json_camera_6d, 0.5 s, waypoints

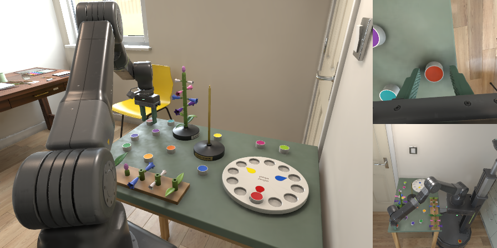R -170 -20 1064, 3 90 43, -86 -20 47, 50. Base. Camera 1258, -3 -90 -43
{"arm": {"position": [-0.170, -0.020, 1.064], "rotation": [-0.513, 0.385, -0.767, -0.858, -0.196, 0.475], "gripper": 0.050}, "base": [0.000, 0.000, 0.000]}

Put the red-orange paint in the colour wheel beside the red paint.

{"arm": {"position": [-0.168, -0.019, 1.063], "rotation": [-0.513, 0.386, -0.767, -0.858, -0.198, 0.474], "gripper": 0.028}, "base": [0.000, 0.000, 0.000]}
